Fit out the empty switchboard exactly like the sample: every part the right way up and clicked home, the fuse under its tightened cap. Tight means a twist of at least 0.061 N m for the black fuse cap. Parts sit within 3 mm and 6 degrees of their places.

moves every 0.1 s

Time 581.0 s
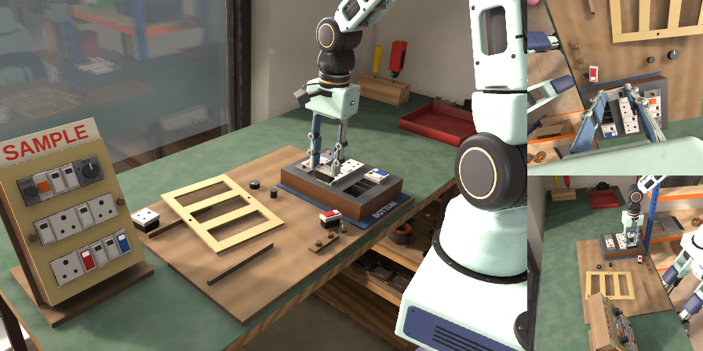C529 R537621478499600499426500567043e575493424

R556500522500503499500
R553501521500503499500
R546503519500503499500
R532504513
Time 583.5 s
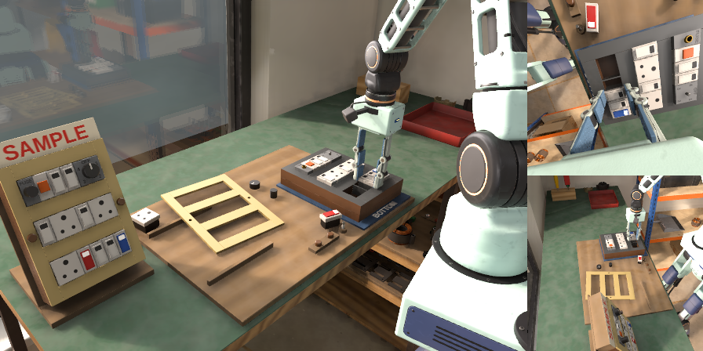C529 R565634488500600500430500571043e582497434

hold
R500503500
R500500500
R500499500
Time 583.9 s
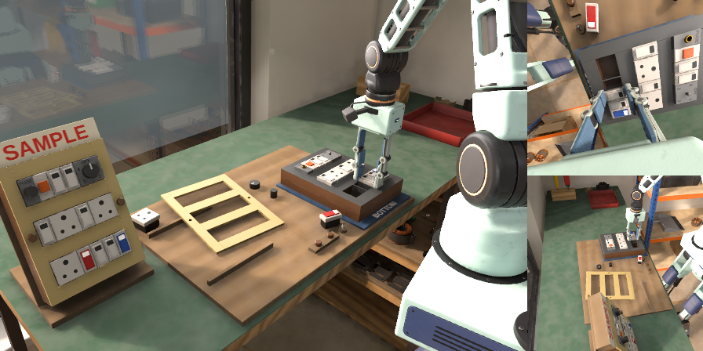C529 R565634488500600499430500571043e582497434

R500499500500500500511
hold
hold
hold
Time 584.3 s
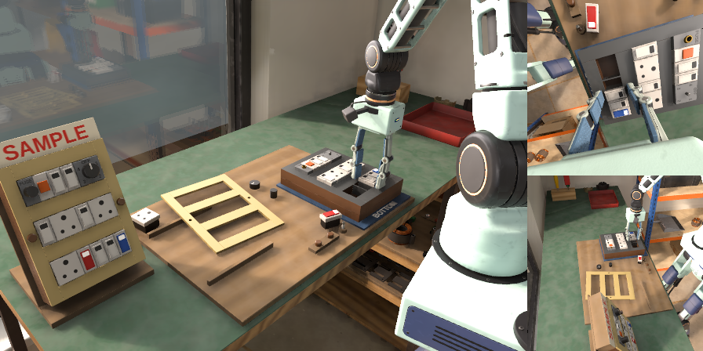C529 R565634488500600499430500571054e582497434

hold
R500497500
R500493500
R499485499500502500500
R498480497500505500500
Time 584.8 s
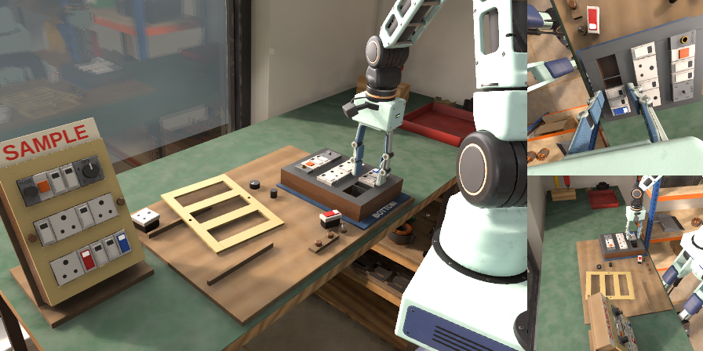C529 R564630488500600500431500572054e582496431

R494481493500513500500
R490487489499523500500
R485493484499533500500
R481499480500541500500
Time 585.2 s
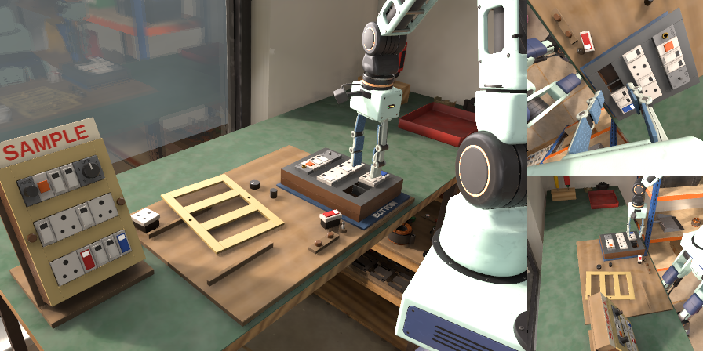C529 R560624483500600499458501591054e580493424

R479502478500544500500
R479502478500546500500
R480501478499545500500
R479502478499546500500
